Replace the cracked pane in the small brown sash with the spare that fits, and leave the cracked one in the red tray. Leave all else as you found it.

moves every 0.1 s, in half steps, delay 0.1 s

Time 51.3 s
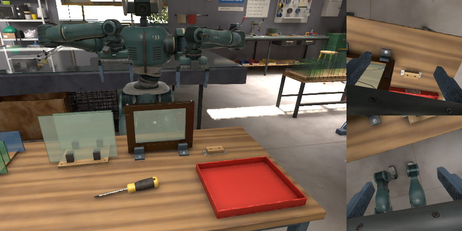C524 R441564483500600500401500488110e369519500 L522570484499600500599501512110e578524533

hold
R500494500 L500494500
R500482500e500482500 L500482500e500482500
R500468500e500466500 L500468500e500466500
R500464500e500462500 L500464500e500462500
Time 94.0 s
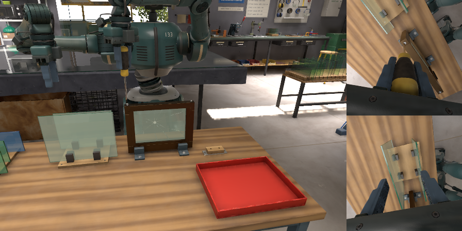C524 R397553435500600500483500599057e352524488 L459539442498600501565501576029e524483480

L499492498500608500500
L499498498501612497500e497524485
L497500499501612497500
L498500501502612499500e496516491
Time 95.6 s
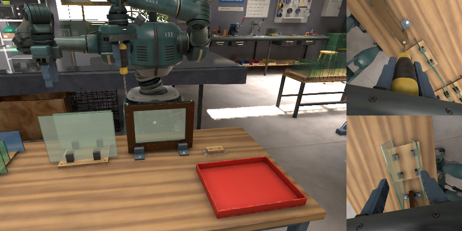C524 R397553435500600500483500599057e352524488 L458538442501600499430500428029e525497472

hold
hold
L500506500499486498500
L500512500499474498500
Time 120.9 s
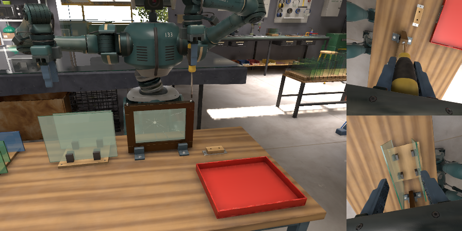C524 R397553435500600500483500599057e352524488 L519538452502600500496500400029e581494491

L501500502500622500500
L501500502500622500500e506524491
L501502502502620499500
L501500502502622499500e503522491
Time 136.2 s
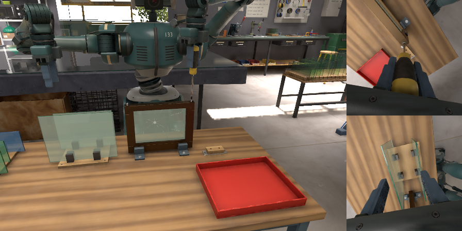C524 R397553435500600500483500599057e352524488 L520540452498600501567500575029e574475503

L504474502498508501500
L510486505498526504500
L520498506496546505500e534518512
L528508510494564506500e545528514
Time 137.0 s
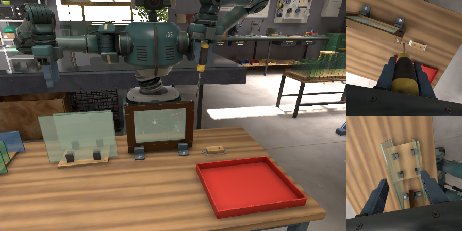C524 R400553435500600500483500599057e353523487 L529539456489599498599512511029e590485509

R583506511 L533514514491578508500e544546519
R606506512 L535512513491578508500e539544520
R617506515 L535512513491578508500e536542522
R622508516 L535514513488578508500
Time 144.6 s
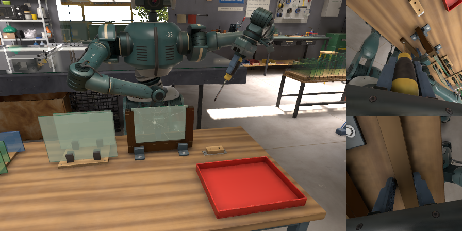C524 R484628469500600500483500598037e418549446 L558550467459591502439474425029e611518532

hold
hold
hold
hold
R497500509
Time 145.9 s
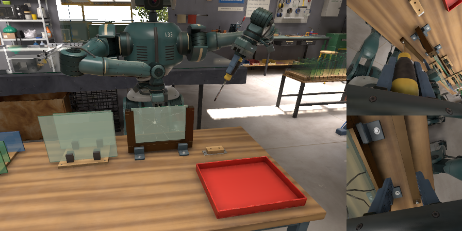C524 R484600467500600500483500598041e415535444 L558550468459591502439474425029e611518532

R510400439
R511408433
R511418436
R511434447
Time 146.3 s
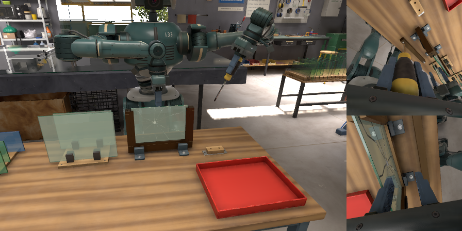C524 R487579454501600500483500598037e413523444 L558550468459591502439474425029e611518532

R511450450497500499503
R508476450493502497505
R507508452491504497500
R507536455
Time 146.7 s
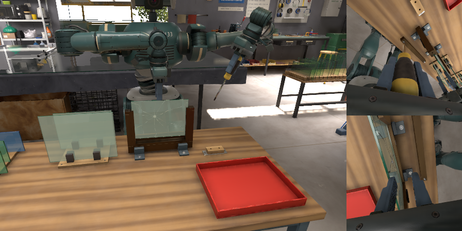C524 R487572452499600506481494598026e414520445 L558550469459591502439474426029e611518532

R507562455
R507566455
R508552457
R501504494503500501500
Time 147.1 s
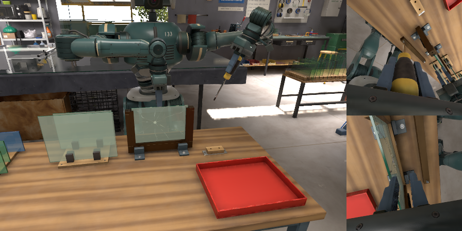C524 R487579451500600505481495598020e414523444 L558549469459591502438474426029e611518532

R502506492503500501500
R506508480496500498491
hold
hold
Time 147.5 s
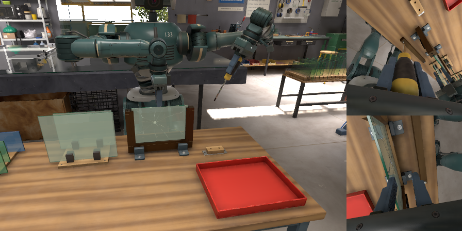C524 R487579451499600508481492598018e414524444 L558550468459591502439474425029e611518532

R504496488492502498504
R504486488486504497513
R506474480483504496500
R508470464483504496512
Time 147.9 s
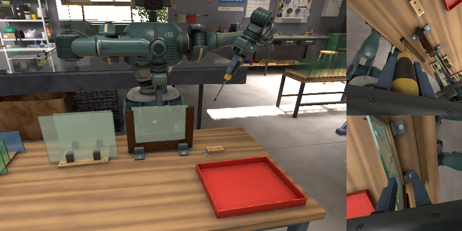C524 R487577452499600505482495598026e414523444 L558550468459591502439474425029e611518532

R508478454
R511488443
R511492443
hold
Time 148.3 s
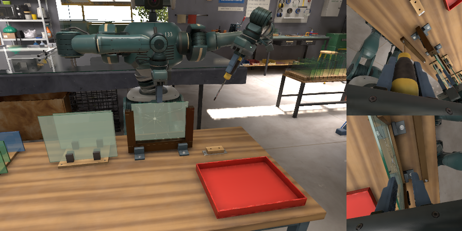C524 R487575451498600505481494598024e414521444 L558550469459591502438474426029e611518532

hold
hold
hold
hold
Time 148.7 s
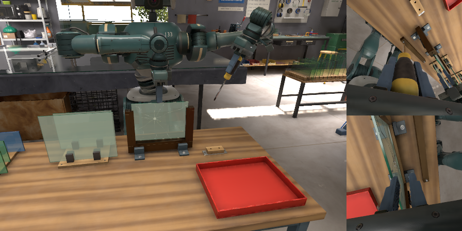C524 R488575450498600506481494598017e415521444 L558550468459591502438474426029e611518532

R507502462
R506510470
R506518472
R506526472485504495495
R506526470
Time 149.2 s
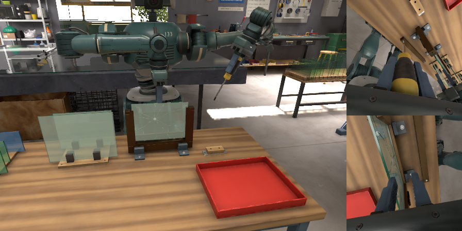C524 R487576452499600504482496598029e414522444 L558550469459591502438474426029e611518532

R505522475
R503514486
R503510491
R500508500
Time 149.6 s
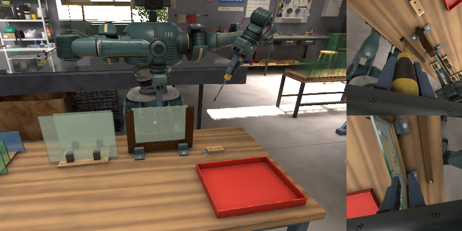C524 R488579451500600501483499599015e414523444 L558550468459591502439474425029e611518532

R499508510
R499506513
R497502514
R498500508
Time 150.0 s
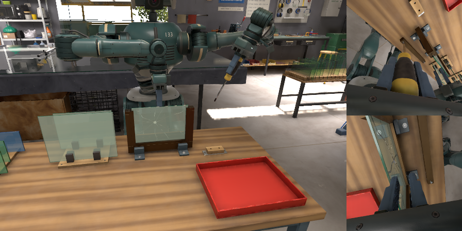C524 R487580453500600498483502599018e413523444 L558550467459591502439474425029e611518532

hold
hold
R501492502502500499503
R501480502503498501508
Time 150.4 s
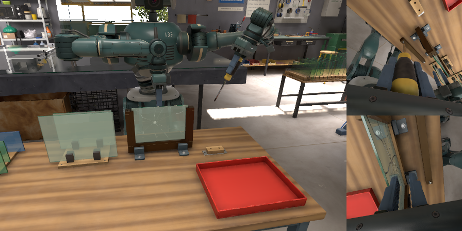C524 R487579454501600498483502599019e413523444 L558550468459591502439474425029e611518532

R499468498503498501500
R500464496503500501509
R503470479503500501500
R506482465502500499505
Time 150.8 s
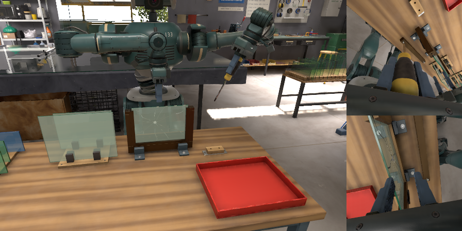C524 R487572452500600500483500598036e413520445 L558550468459591502439474425029e611518532

R506494465500500500500
R503498475
R501500487
hold
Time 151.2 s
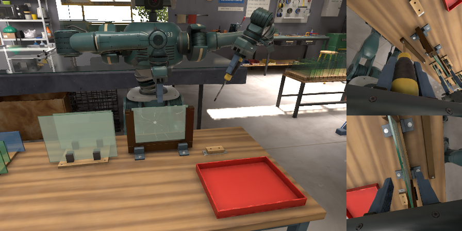C524 R488571446500600501483500598040e414520445 L558550468459591502439474425029e611518532

hold
hold
R501514502
R500528500
R500546500
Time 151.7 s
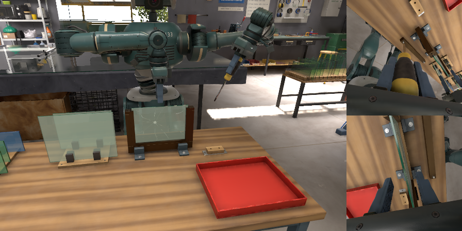C524 R488573446500600500483500598040e414521444 L558550468459591502439474425029e611518532

R500554500
R501550502e499518498
R500538500
R500520500
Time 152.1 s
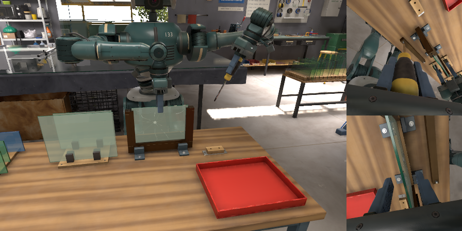C524 R488583446500600501482499598040e414525444 L558550468459591502439474425029e611517532

hold
hold
R500498500500500500460
hold
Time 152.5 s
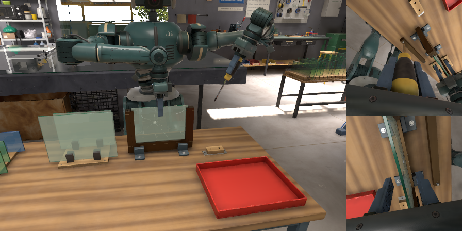C524 R488585446500600500482500598036e414526444 L558550468459591502439474425029e611517532

hold
hold
hold
hold
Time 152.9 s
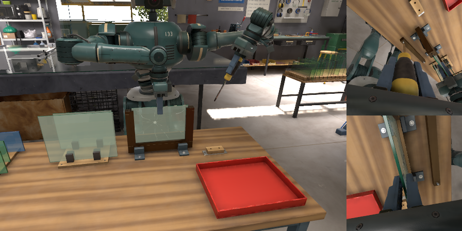C524 R488585446500600500482500598005e414526444 L558550468459591502439474425029e611517532

hold
hold
R500490500
R500476500
R500450500
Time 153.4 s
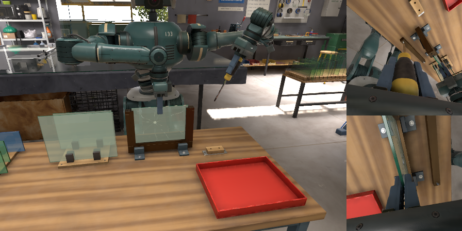C524 R488584446500600501483499598004e414525444 L558550467459591502439474425029e611517532

R500428500
R500410500
R500400500
R500398500
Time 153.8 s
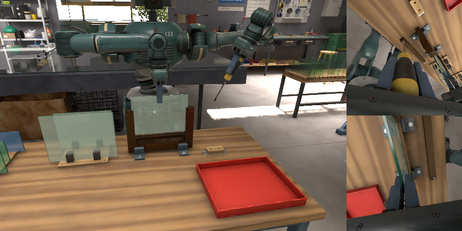C524 R488568446500600501483500598004e414516445 L558550468459591502439474425029e611517532

R500400500
R500406500
R500414500
R500436500e503454515
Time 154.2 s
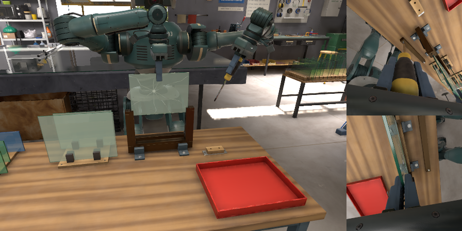C524 R488550446500600500483500598004e415509446 L558550468459591502439474425029e611517532

R500460500e499454517
R500480500500500500500e498472511
Re499490503
hold
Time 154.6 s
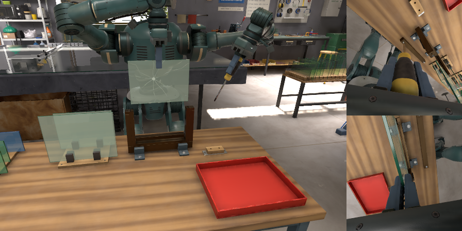C524 R488540446501600501483499598004e415500449 L558550468459591502439474425029e611517532

hold
hold
hold
B500502501
B500507505
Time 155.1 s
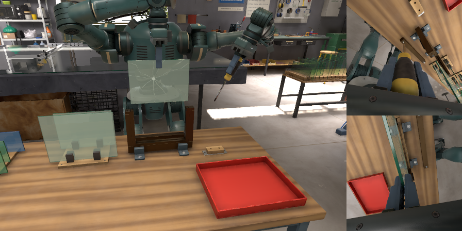C524 R488541446500600501483500598004e416501449 L558550468459591502439474425029e611517532

B501515511
B502522516
B502528520
B501532523
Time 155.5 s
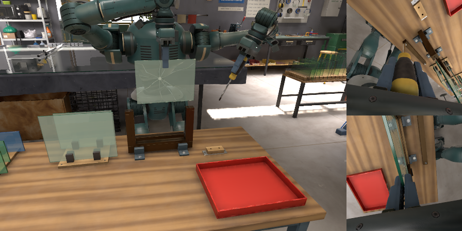C524 R496541447501600501480500598004e423501448 L566550470459591501441474424029e617517537

B501533525
B502532524
B502529521
B502524517
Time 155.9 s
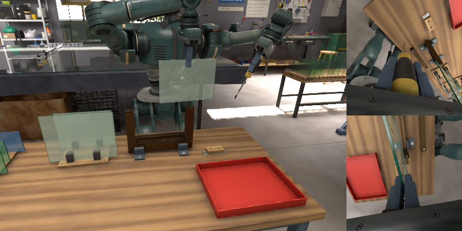C524 R519541451500600501472500596004e449501446 L587550480459591498447474419029e633517551

B501518513
B500510508
R497498499
hold
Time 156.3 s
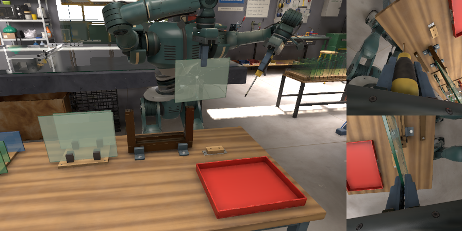C524 R529541453500600501469499595004e456501446 L595550485459591496450474418029e638517556

hold
hold
hold
hold
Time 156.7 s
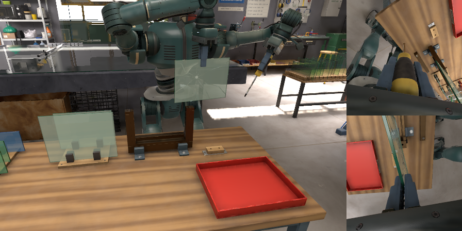C524 R528541453500600501469500595004e456501446 L595550484459591497449474418029e638517556

hold
R500486500
R502472499
R507468488497500499500
R516478473493502497500
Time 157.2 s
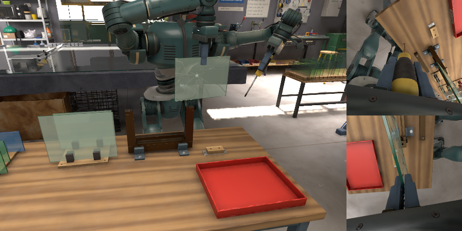C524 R529537453500600500469500595004e457499447 L595550484459591497449474418029e638517556

R526508452488504496500
R534540435483504496500
R541562423481504496500
R547568415480504494500
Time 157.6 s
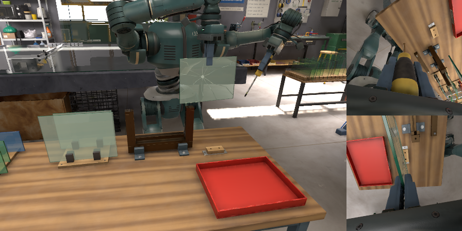C524 R534540444502600493471508595004e460500447 L595550485459591497449474418029e638517556

R549572411478506493500
R549572411477506494500
R549572411478506495500
R549572411478506495500
